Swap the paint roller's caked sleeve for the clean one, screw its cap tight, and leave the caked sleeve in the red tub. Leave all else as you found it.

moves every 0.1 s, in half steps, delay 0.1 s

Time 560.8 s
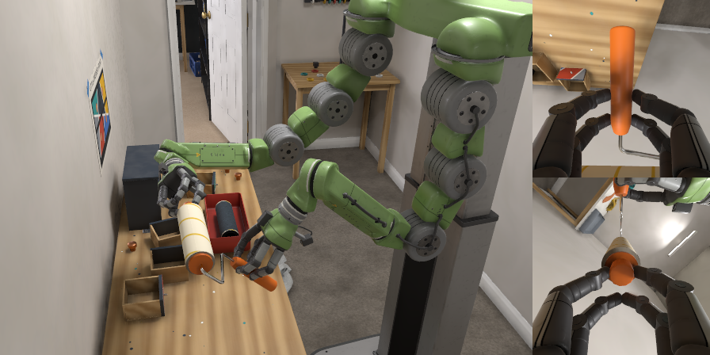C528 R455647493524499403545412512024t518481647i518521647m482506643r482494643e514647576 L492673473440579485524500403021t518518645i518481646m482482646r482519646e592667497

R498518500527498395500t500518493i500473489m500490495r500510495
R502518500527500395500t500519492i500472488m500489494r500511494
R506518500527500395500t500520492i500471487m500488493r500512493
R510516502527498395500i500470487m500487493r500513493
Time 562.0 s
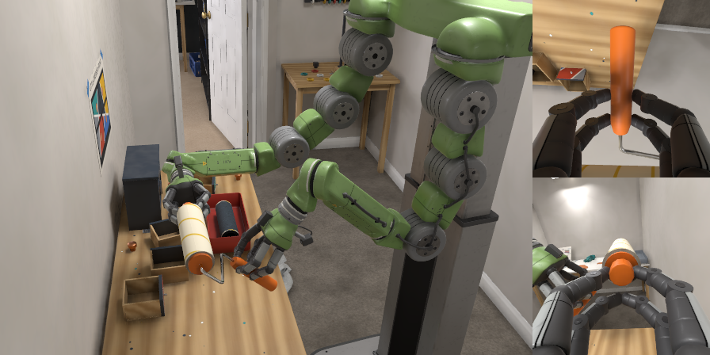C528 R461654494524499403411540477023t518481647i518521647m482506642r482495642e520651578 L492673473440579485524500403021t518518645i518481646m482482646r482519646e592667497

R516490503525500395500
R514488504525498395500
R510486502525498395500
R508486502523498405500
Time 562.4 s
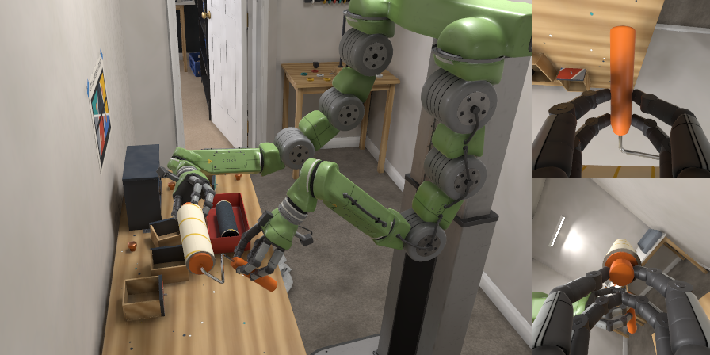C528 R464651495524499403468594491023t518481647i518520647m482506642r482495642e522651578 L492673473440579485524500403021t518518645i518482646m482482646r482519646e592667497

R506488502519498419500
R504490500516498435500
R502492500512500448500
R502494500511500458500
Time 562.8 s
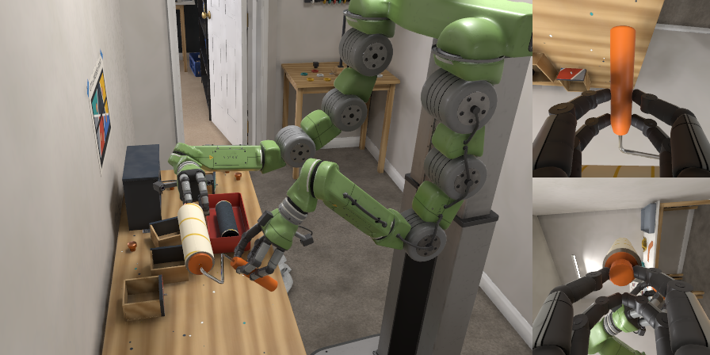C528 R464648495524499403518598503023t517481647i518520647m482506642r482495642e523650579 L492673473440579485523500403021t518518645i518482646m482482646r482519646e592667497

R502496500507498468500
R502498498503498482500t502523490i499468485m500484492r500515492
Ri498468485
Rt502522490i498468485m500485492
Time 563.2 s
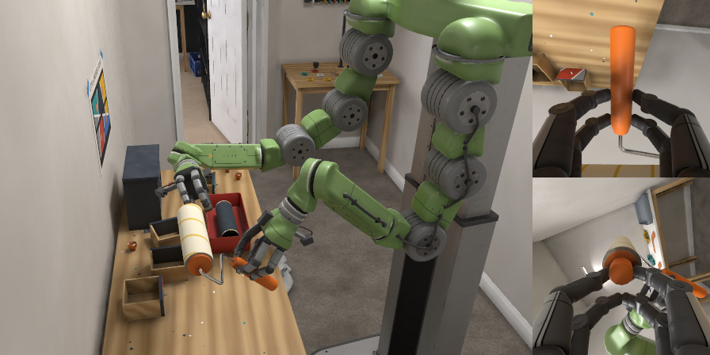C528 R464648495524499403531595507023t517481647i518520647m482506642r482495642e522649578 L492673473440579486523500403021t518518645i518482645m482482646r482519646e591667497

Ri498468486
Rt501517493i498476490m500488494r500512494
Rt500506498i499491497m500496498r500504498
Rt500499500i500501500m500501500r500499500
Rt500499500i500501500m500501500r500499500
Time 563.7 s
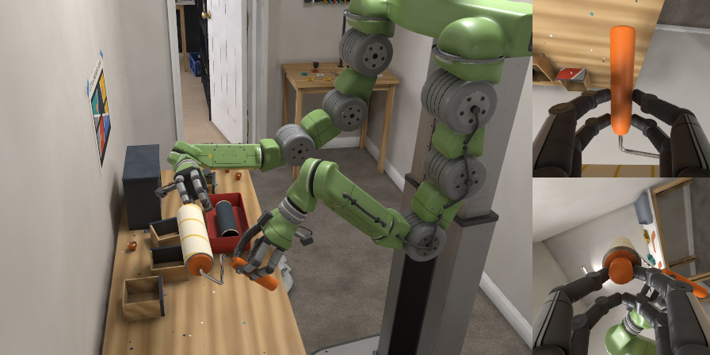C528 R464648495524499403532595507026t517479647i518522647m482508643r482493643e522649578 L492673473440579485524500403021t518518645i518482645m482482646r482519646e591667497

R502500502t500499500i500502500m500501500r500499500
R502500506t500498500i500502500m500502500r500498500
R500500514t501495500i500505500m500508501r500492501
R497500526498500504500t501490499i500509499m500517502r500482502
R493498536498500508500t501493500i500506500m500517503r500482503
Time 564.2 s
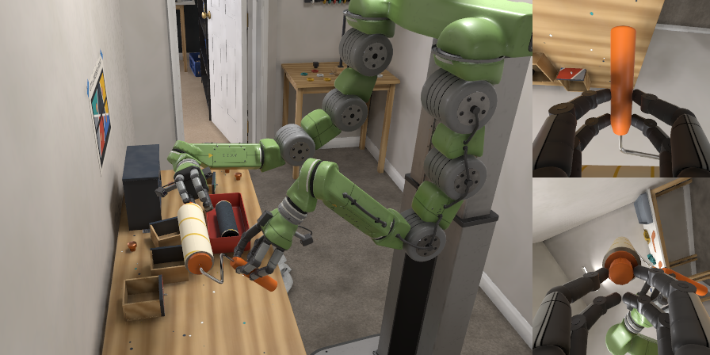C528 R464648497524499403532595507033t517476647i518525647m482512644r482489644e522649580 L492673473440579485523500403021t518518646i518482645m482482646r482519646e592667497

R490494550495500518500t501497499m500513502r500487502
R486492562493500530500i500500499r500493502 L502500502
R484488571489500542500i500499500 L502508506500500498500
R484484573488500550500r500498500 L500518514502500494500
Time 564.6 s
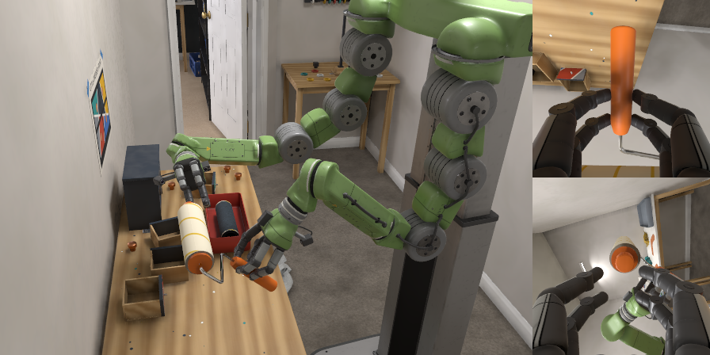C528 R461646508524499403515599503043t518471646i518529647m482527646r482473647e521649585 L492673473440579485523500403021t518518646i518482645m482482646r482519646e591667497

R486486564488500548500m500501501 L499534524504502486500
R488488554489500540500 L497550534505502478500
R491492538493500528500 L493564544505504470500
R497496524495500518500 L494576550507504466500
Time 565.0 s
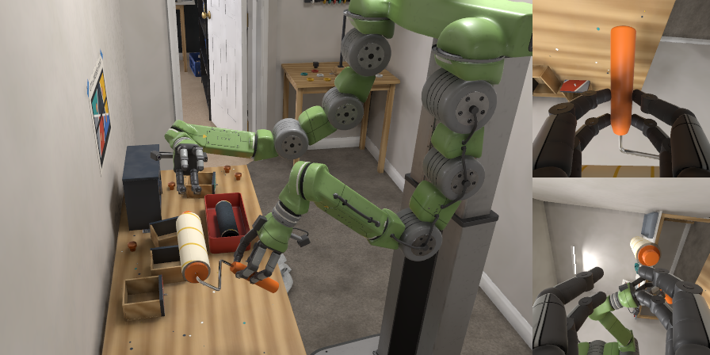C528 R457643522524499403481598494042t518471646i518529647m482529647r482471646e519648589 L491683479452587489522499402021t518518646i518482645m482482646r482519646e586667497

R500498512 L494582554509504464500
L494582554509504464500
L494582554507504464500
R502502500500500502500 L494580552507504466500
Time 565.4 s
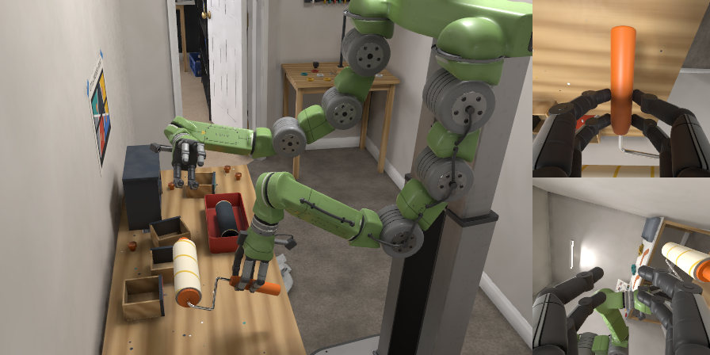C528 R457643524524499403476597493042t518471646i518529647m482529647r482471646e519648590 L490704493483598496519499402021t518518646i518482645m482482646r482519646e575665498

R502502500 L495576542507502472500
L497572534505502480500
L499562522504502488500
L500552512502500496500
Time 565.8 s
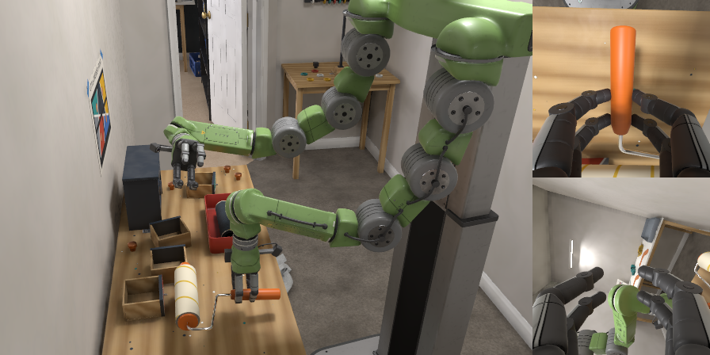C528 R457643524524499403475597493042t518471646i518529647m482529647r482471646e519648590 L490720501502600500517499401021t518518646i518482645m482482646r482519646e565662499

L500540504
L502530500
L502516500
L500508500500500502500
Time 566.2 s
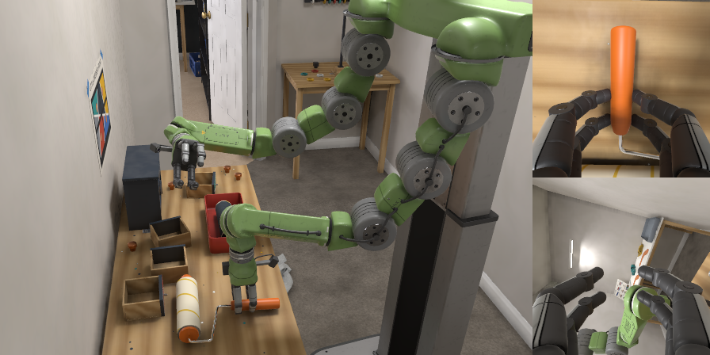C528 R457643524524499403475597493042t518471646i518529647m482529647r482471646e519648590 L490727501502600500517499401021t518518646i518482645m482482646r482519646e565662500

hold
Li499533484
hold
hold
L504502500500500502500t500488495i500518493m500520491r500480492
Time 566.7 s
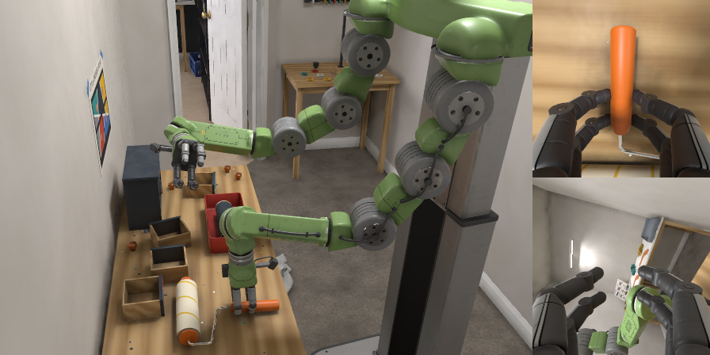C528 R457643524524499403475597493042t518471646i518529647m482529647r482471646e519648590 L489727501503600500517499401021t518518645i518482645m482482646r482519646e565662500

Lt500501500i500501500m500501500r500499500
Li500499500m500499500r500501500
L502500500t500501500i500499500m500499500r500501500
L502494500t500501500i500499500m500499500r500501500
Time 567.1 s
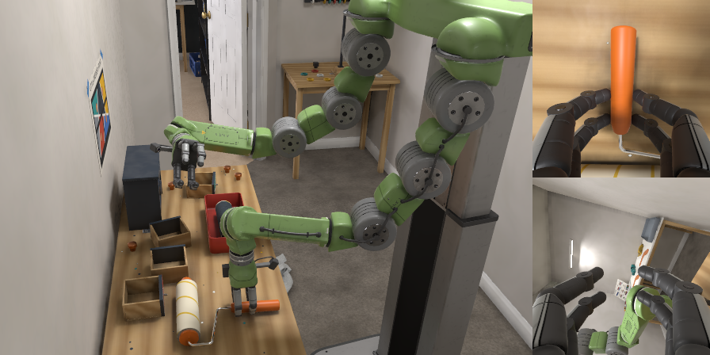C528 R457643524524499403475597493042t518471646i518529647m482529647r482471646e519648590 L489727501502600500517500401025t518521646i518479646m482479646r482521647e565662500

L502486500t500502500i500498500m500498500r500502500
L502474500500500504500t500509500i500490500m500491499r500509499
L502462500500500506500t500510501i500489501m500490500r500510500
L504456500500500514500
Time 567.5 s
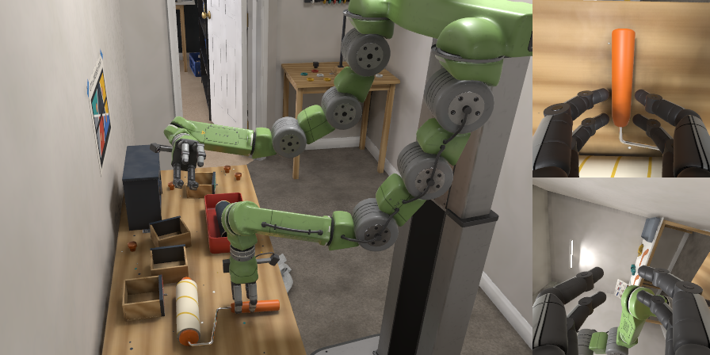C528 R457643524524499403475597493042t518471646i518529647m482529647r482471646e519648590 L489721501500600500517500401041t518529646i518472646m482472646r482528646e567663500

L504450500501500522500
L506452500501500528500
L506456500501500534500
L506462500501500534500m500499500
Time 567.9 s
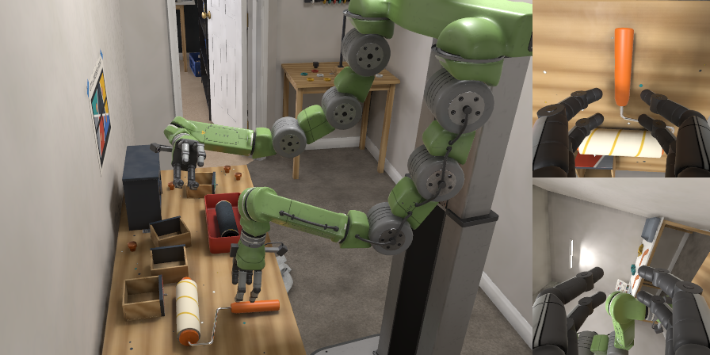C528 R457643524524499403475597493042t518471646i518529647m482529647r482471646e519648590 L490709501476597501516505401047t518531647i518468647m482469646r482531646e578666499

L506468500501500530500
L502478500501500522500
L502488500500500514500
L502496500
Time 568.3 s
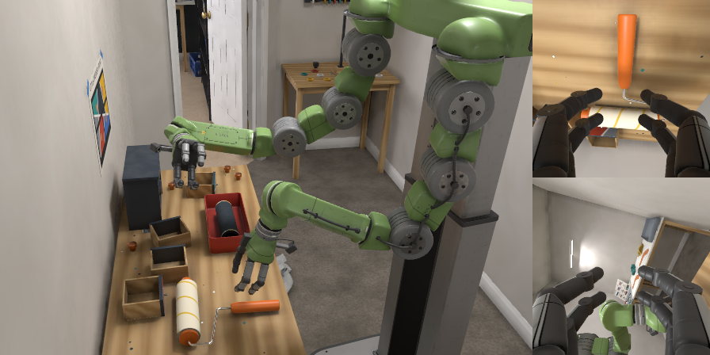C528 R457643524524499403475597493042t518471646i518529647m482529647r482471646e519648590 L490705501463593501516507402047t518531647i518468647m482468646r482531646e587668499

hold
hold
hold
hold
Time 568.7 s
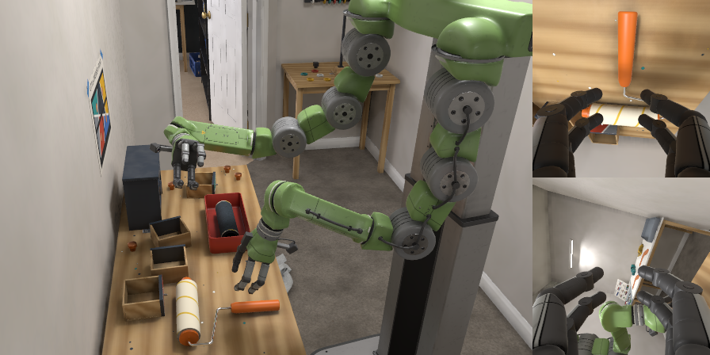C528 R457643524524499403475597493042t518471646i518529647m482529647r482471646e519648590 L490705501462593501516508402047t518531647i518468647m482468646r482531646e587668499

L502500500
hold
hold
hold
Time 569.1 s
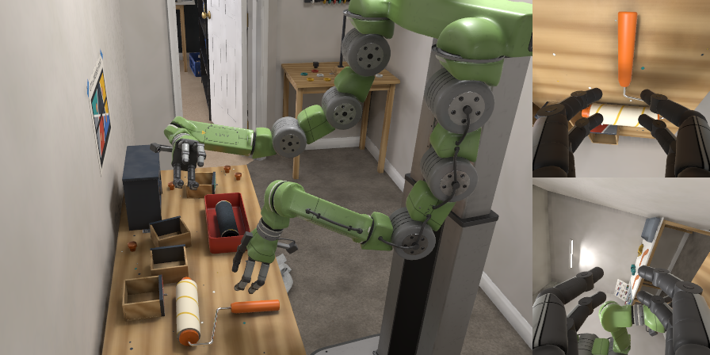C528 R457643524524499403475597493042t518471646i518529647m482529647r482471646e519648590 L490704501462593501516508402047t518531647i518468647m482468646r482531646e587668499

done
